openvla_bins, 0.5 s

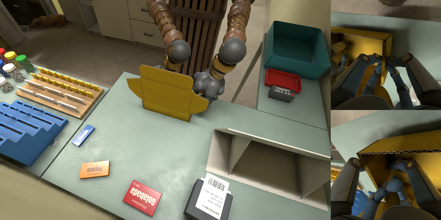R -75 -71 820, -45 50 74, 21 86 -46, 59, tips 0 -40 182, 29 -2 180, 1 38 184, 25 4 117. L 136 -38 761, -27 53 80, 84 -27 47, 13, tips 0 15 177, 17 -2 178, 3 -18 178, -13 1 176. Base. Camera 1463, 1 -58 -82

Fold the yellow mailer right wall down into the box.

128 128 128 128 128 128 53 128 141 122 138 131 130 128 128 128 133 122 114 128 128 128 128 128 128 1 128 128 128 128 128 128 128 128 128 128 128 128 128 128 128
